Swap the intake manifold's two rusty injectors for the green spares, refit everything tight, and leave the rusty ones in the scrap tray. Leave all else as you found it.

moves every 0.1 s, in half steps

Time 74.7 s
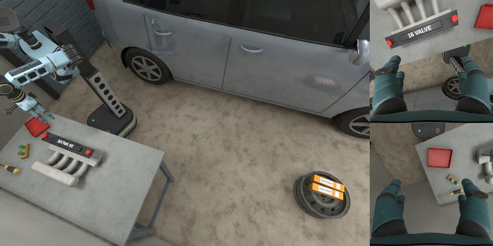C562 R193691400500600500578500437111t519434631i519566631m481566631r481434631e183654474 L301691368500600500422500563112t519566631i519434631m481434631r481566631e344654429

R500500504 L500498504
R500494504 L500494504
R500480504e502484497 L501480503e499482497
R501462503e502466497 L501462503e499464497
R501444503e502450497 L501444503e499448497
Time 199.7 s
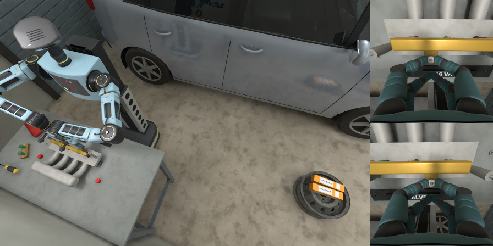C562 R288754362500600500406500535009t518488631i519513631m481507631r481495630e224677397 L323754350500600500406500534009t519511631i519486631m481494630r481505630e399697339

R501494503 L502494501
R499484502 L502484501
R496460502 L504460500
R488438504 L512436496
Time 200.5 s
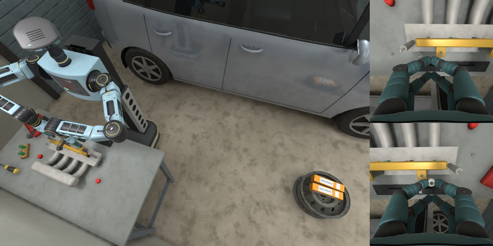C562 R279741364500600499406500535009t518488631i519513631m481507631r481495630e217671406 L331741345499600500406499534000t519505629i519493629m481494630r481505630e408690340

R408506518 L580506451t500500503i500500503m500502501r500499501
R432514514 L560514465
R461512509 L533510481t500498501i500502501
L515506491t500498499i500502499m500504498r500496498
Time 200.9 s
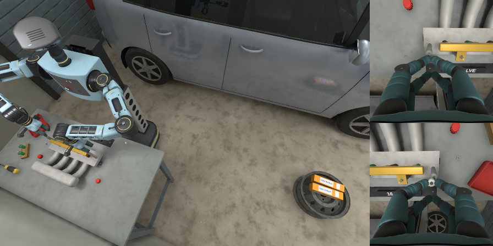C562 R266743366500600500406500535009t518488631i519513631m481507631r481495630e211673417 L342742338500600501406499534000t519506632i519492632m481493632r481507632e419690345

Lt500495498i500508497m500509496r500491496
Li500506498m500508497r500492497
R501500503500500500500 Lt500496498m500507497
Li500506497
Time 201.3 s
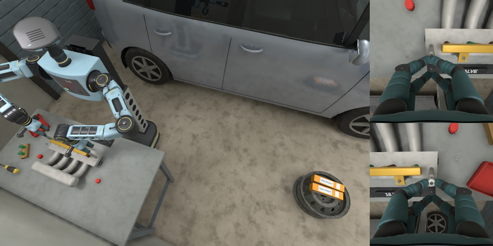C562 R266743366500600500406500535009t518488631i519513631m481507631r481495630e211673417 L343743338500600500406500534000t519505631i519492632m481494632r481506632e419690345

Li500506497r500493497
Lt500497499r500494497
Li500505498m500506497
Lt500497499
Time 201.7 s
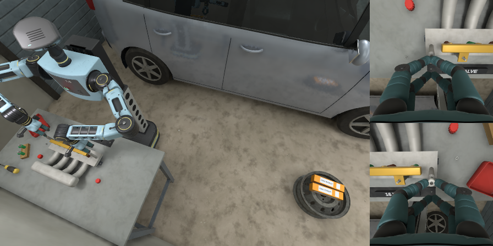C562 R266743366500600500406500535009t518488631i519513631m481507631r481495630e211673417 L343743338500600500406500534000t519505631i519493631m481494632r481506632e419690345

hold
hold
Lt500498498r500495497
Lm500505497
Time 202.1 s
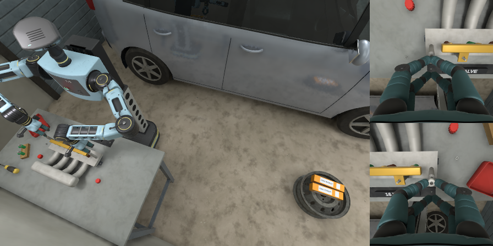C562 R266743366500600500406500535009t518488631i519513631m481507631r481495630e211673417 L343743338500600500406500534000t519505631i519493631m481494631r481506632e419690345

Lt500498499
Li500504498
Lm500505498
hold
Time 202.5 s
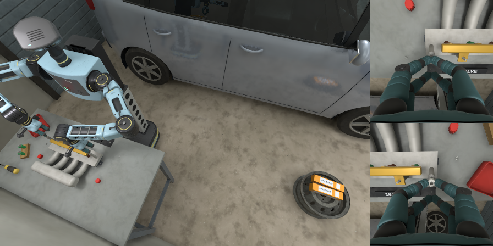C562 R266743366500600500406500535009t518488631i519513631m481507631r481495630e211673417 L343743338500600500406500534000t519506631i519493631m481493631r481506631e419690345

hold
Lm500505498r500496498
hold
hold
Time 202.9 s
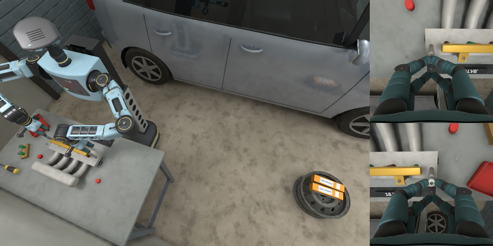C562 R266743366500600500406500535009t518488631i519513631m481507631r481495630e211673417 L343743338500600500406500534000t519506631i519493631m481493631r481506631e419690345

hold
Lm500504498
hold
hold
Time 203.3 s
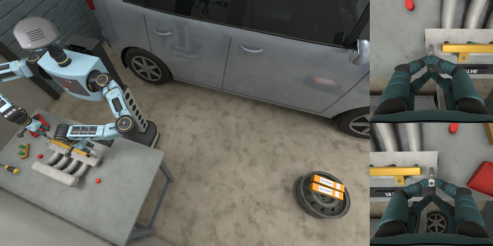C562 R266743366500600500406500535009t518488631i519513631m481507631r481495630e211673417 L343743338500600500406500534000t519506631i519493631m481493631r481506631e419690345

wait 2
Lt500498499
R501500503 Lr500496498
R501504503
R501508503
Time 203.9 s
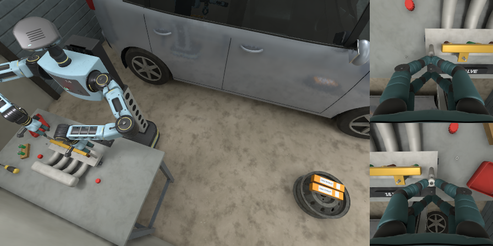C562 R266743366500600500406500535009t518488631i519513631m481507631r481495630e211673417 L343743338500600500406500534000t519506631i519493631m481493631r481506631e419690345

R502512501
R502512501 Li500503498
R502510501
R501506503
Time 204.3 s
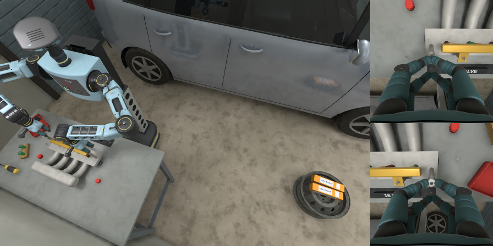C562 R266745366500600500406500535009t518488631i519513631m481507631r481495630e211674417 L343743338500600500406500534000t519506631i519493631m481493631r481506631e419690345

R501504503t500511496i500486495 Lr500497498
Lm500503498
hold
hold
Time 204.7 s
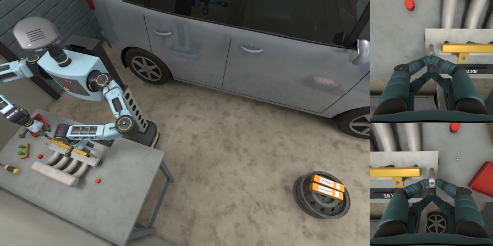C562 R266746366500600500406500535009t518489631i519514632m481507631r481495630e211674417 L343743338500600500406500534000t519506631i519492630m481493630r481507630e419690345

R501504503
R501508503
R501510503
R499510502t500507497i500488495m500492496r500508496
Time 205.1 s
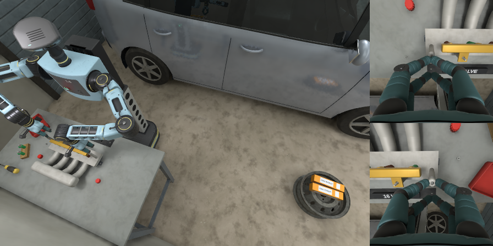C562 R266747366500600500406500535009t518489631i519514632m481507631r481495630e211675416 L343743338500600500406500534000t519506631i519492630m481493630r481506630e419690345

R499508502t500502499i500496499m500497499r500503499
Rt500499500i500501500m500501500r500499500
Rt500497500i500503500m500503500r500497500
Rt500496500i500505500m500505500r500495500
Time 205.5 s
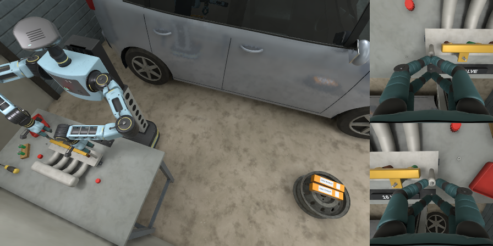C562 R266748366500600500406500535013t518487631i519516632m481508631r481493631e211675416 L343743338500600500406500534000t519506631i519492630m481493630r481506630e419690345

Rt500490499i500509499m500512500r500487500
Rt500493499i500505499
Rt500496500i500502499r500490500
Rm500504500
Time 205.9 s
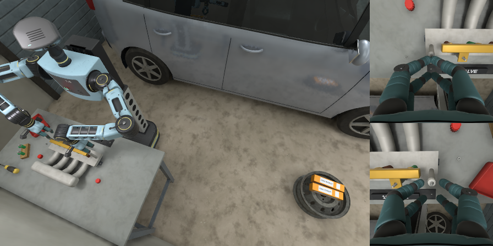C562 R266748366500600500406500535027t518479631i519522631m481519631r481482631e211675416 L343743338500600500406500534000t519506631i519492630m481493630r481506630e419690345

hold
Ri500499500
hold
hold
R497480505m500501500 L490494505500486500500t500500499i500502499m500501499r500499499
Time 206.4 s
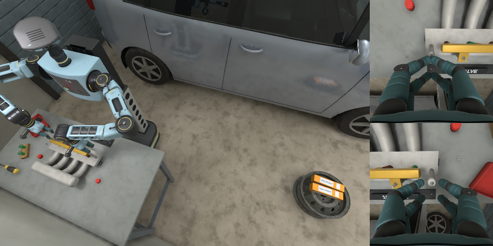C562 R266748366500600500406500535026t518479631i519521631m481521631r481479631e211675416 L343743338500600500406500534000t519506631i519492630m481493630r481506630e419690345

R490458508 L474488507500468500500t500508500i500494500m500493500r500507500
R464438515 L447484514500442500500t500516501i500486501m500484501r500517501
R435434528 L423484518500416500500t500517501i500484501m500482501r500518501
R402452540 L401488523500398500500m500487501r500513501
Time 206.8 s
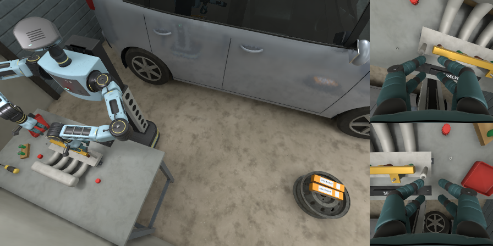C562 R259738368500600500406500535025t518479631i519521631m481521631r481479631e209673423 L334741339500600501400500499025t519521631i519480631m481479631r481521631e412690342

R385478548 L387492526498388499500t500504500i500494500m500494500r500506500
R395500543i500501500 L383498528498384499500i500498500m500499500r500501500
R422512534 L384506526497382501500
R454512521 L394518526499384502500i500501500m500501500r500499500
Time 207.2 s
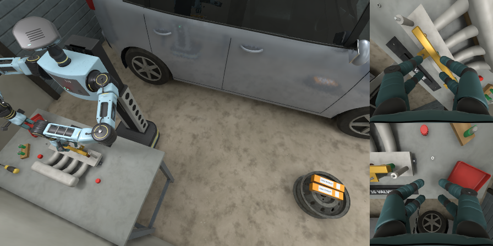C562 R242738375501600500406501534026t518479631i519522631m481522631r481479631e205677440 L314741343501600500422501437031t519523631i519476631m481476631r481524631e392692337

L409528521499390502500
L433534517499410502500
L457532513499434502500m500501500r500499500
L479524508498462503500t500499500
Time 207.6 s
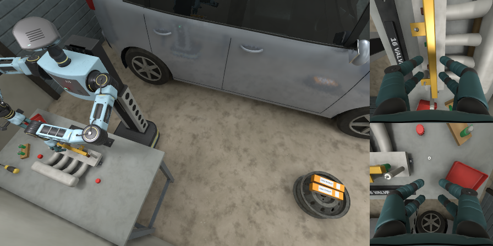C562 R240739375500600500406500534026t518479631i519522631m481522631r481479631e205677443 L302746345501600500461501408030t519523631i519477631m481477631r481523631e378696338

Lm500501500r500499500
hold
hold
hold
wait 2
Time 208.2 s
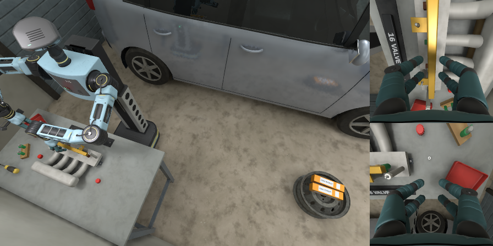C562 R240739375500600500406500535026t518479631i519522631m481522631r481479631e205677443 L302747345500600499466499406029t519523631i519477631m481477631r481523631e378697338

hold
R504498500
hold
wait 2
L502512501
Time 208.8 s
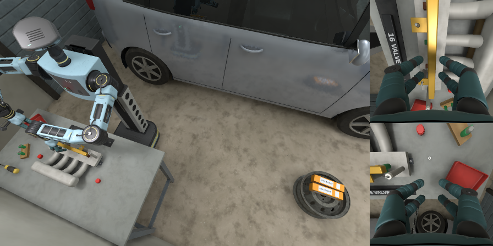C562 R241739375500600500406500535026t518479631i519522631m481522631r481479631e205677442 L302747345500600499466499406029t519523631i519477631m481477631r481523631e378697338

L502528501
L503540499502500501500
L503540499t500495500i500506500m500505500r500495500
L504528500
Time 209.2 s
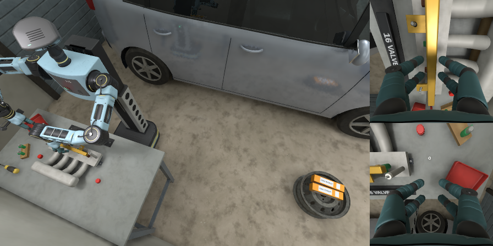C562 R241739375500600500406500535026t518479631i519522631m481522631r481479631e205677442 L302753345500600500466500406024t519520631i519480631m481479631r481521631e378699338

L503514502500500500500t500495500i500506500m500505500r500495500
Lt500495500i500506500m500505500r500495500
Lt500499500i500506500m500505500r500495500
Li500501500m500505500r500499500
Lt500493497i500509496m500507497r500492497
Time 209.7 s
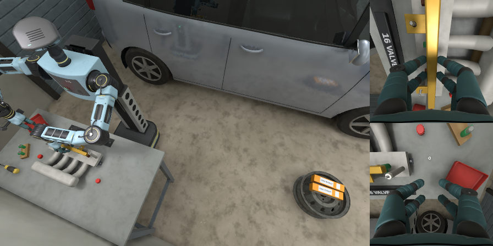C562 R241739375500600500406500535026t518479631i519522631m481522631r481479631e205677442 L302754345500600500466500406016t519517631i519485631m481485631r481517631e378700339

Lt500483493i500523489m500521490r500477490
Lt500475487i500535479m500533480r500465479
Lt500474486i500537476m500535477r500463476
Lr500464477
Lt500475487
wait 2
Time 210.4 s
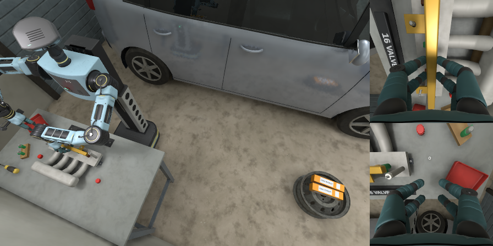C562 R241739375500600500406500535026t518479631i519522631m481522631r481479631e205677443 L302754345500600500466500406013t519515630i519485631m481486631r481515631e378700339

hold
hold
L503498502
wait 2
L503490502
L503478502
L504452500
R506498499500502500500t500503500i500496500m500496500r500503501 L510426499
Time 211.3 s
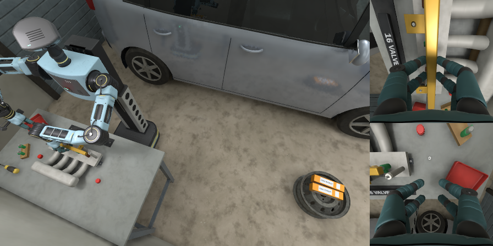C562 R241739375500600500406500535026t518479631i519522631m481521631r481479631e205677443 L302750345500600500466500406013t519515630i519485631m481486631r481515631e378699338

R522500491500518500500t500504499i500494498m500495499r500504499 L532406490
R547502478500540500500t500502500i500497500m500497500r500503500e503480450 L560400476
R584506456499576502500t500503499i500495499m500495499r500504499 L598424460
R618508437499606502500t500499500i500501500m500501500r500499500 L631454445
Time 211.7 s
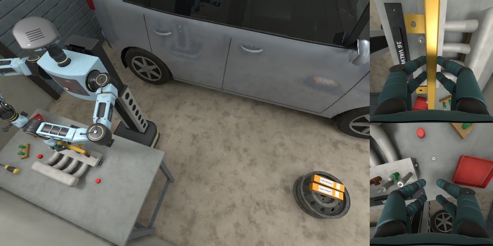C562 R249739370500600500419500559017t518483631i519517631m481517631r481483630e206675435 L312736341499600500466500406013t519515630i519485631m481486631r481515631e386693337

R641510426500626500500t500500501i500501500m500501500r500499500 L653478438
R652512420500634500500t500499501r500499501 L664490435
R653514421498638499500e579486344 L664496435t500476488i500537475m500535477
R649520424498640499500e594494354 L664498438e640480559
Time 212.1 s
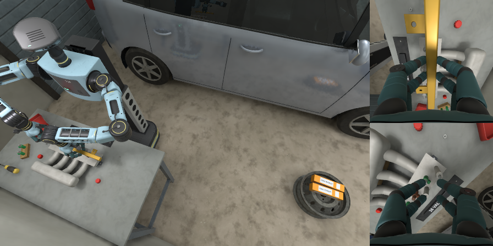C562 R274742357499600501483499599020t518482631i519518631m481518631r481482631e215671409 L339735330499600500466500406013t519515630i519485631m481486631r481515631e411691342

R640532427497638498500e600504371 L663498437e632478569
R628544436497632498500 L663498437e617476576
R596550452498608499500 L663498437
R565548468498582499500 L661496436
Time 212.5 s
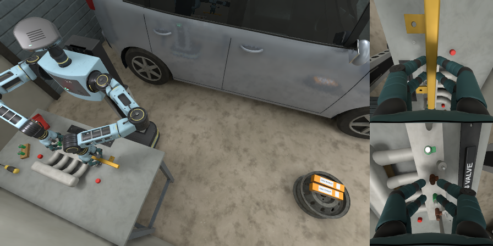C562 R294749347499600501552500586020t518482631i519518631m481518631r481482631e232673390 L366735320499600500465500406013t519515630i519486631m481486631r481515631e432687354

R534534484498548499500 L657496438
L649496443
L626496454
R498500503498502499500 L595496465
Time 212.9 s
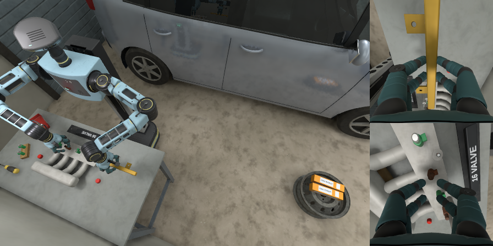C562 R297752345500600500564500577020t518482631i519518631m481518631r481482631e236675386 L390735311499600501466500406013t519515630i519486631m481486631r481515631e442684366

L558496480
hold
hold
hold
hold
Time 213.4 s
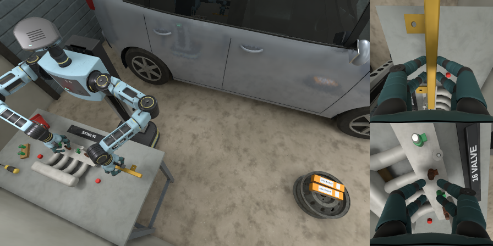C562 R297752345500600500564500577020t518482631i519518631m481518631r481482631e236675386 L395735308500600500466500406013t519515630i519486631m481486631r481515631e443684368

hold
L498496503
R497500505 L495496504
hold
L495496504
hold
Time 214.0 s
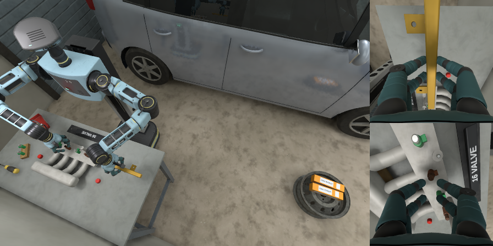C562 R297752346500600500564500577020t518482631i519518631m481518631r481482631e236675387 L395735309500600500466500406013t519515630i519486631m481486631r481515631e443684368

hold
hold
R498512503
R498528503
R498538503
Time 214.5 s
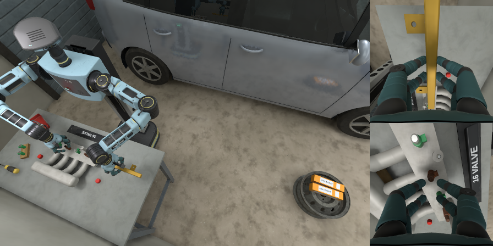C562 R296754346500600500564500577020t518482631i519518631m481518631r481482631e236676386 L395735309500600500466500406013t519515630i519486631m481486631r481515631e443684368

R499540502t500506500i500496501m500496501r500506500
R496528502
Rt500506499i500496500m500496500
Rt500506500i500494500m500494500r500506500 Lt500477489m500536476
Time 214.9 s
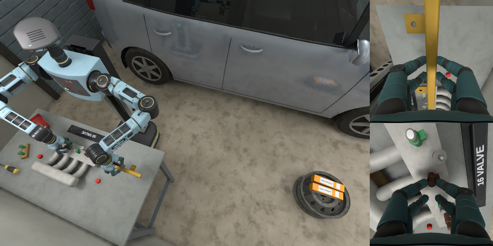C562 R296760345500600500564500577011t518487631i519515631m481515631r481487631e236679386 L395735308500600500466500406013t519515630i519486631m481486631r481515631e443684368

Rt500501500i500499500m500494500r500506500
Rm500495500r500506500
R501500503m500494500r500506500
Rm500494500
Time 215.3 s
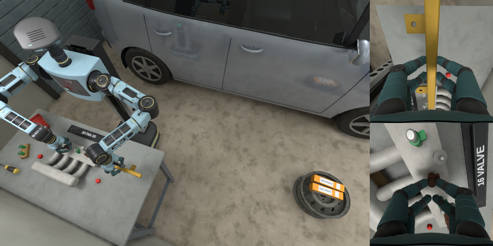C562 R296760345500600500564500577011t518487632i519515632m481509631r481493631e236679386 L395735309500600500466500406013t519515630i519486631m481486631r481515631e443684368

Rt500504498i500494498m500496498r500504498
Rt500508497i500489496m500492495r500508495
Rt500510496i500484494m500488493r500513493
Ri500485494
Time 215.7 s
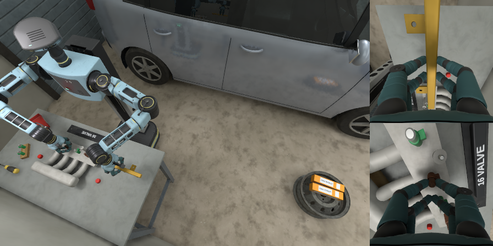C562 R296760345500600500564500577008t518489631i519514631m481507630r481495631e236679386 L395735309500600500466500406013t519515630i519486631m481486631r481515631e443684368

Rr500511494
hold
hold
R498490503
R498476503
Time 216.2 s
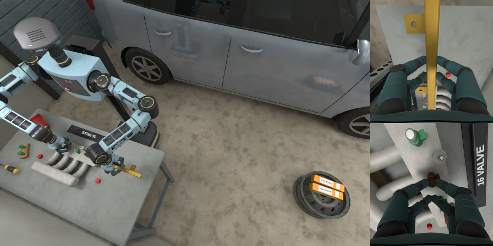C562 R296759346500600500564500577008t518489631i519514631m481507630r481495630e236679386 L395735309500600500466500406013t519515630i519486631m481486631r481515631e443684368

R494446506
R487416509
R470388521
R446374533
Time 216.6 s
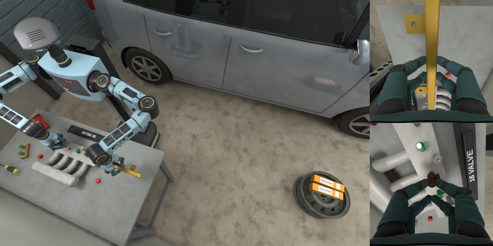C562 R294745347500600500564500577008t518489631i519514631m481507630r481495630e233673389 L395735308500600500466500406013t519515630i519486631m481486631r481515631e443684368

R416384551
R390408566
R370440579e412482622
R360464584e417496637
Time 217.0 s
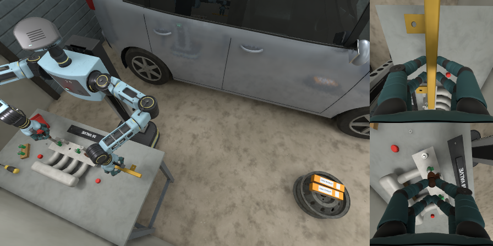C562 R275730357500600499564500577008t518489631i519514631m481507630r481495630e219667404 L395735309500600500466500406013t519515630i519486631m481486631r481515631e443684368

R355482588
R351492591
R351498591502500501500
R350500592
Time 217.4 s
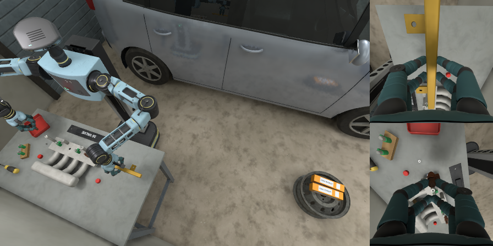C562 R250729370501600499564500577008t518489631i519514631m481507630r481495630e207671431 L395735309500600500466500406013t519515630i519486631m481486631r481515631e443684368

R350502592
R350504592
R351510591
R354520590
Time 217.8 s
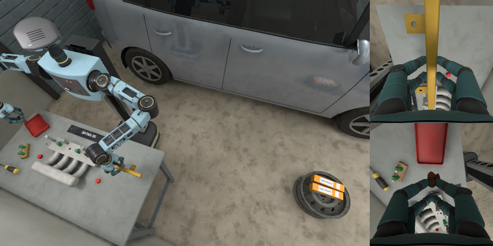C562 R225729384501600499564500577008t518489631i519514631m481507630r481495630e206680457 L395735309500600500466500406013t519515630i519486631m481486631r481515631e443684368

R361542585
R373566578e533536580
R396598564e526528556
R423618548e518522532
